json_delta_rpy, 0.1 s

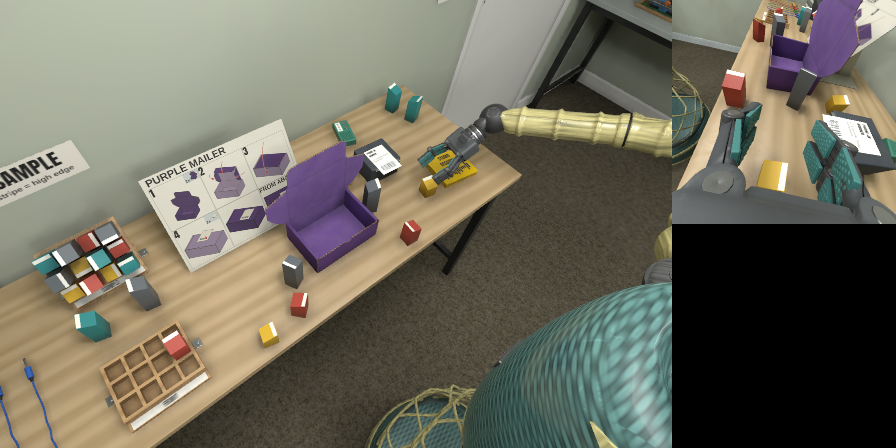R 681 -413 138, 18 80 -57, 98 -22 0, 66. Base. Camera 253 371 1053, 41 -38 -83, -64 -77 4

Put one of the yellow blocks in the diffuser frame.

{"arm": {"position": {"x": -0.2, "y": -8.3, "z": -6.8}}}
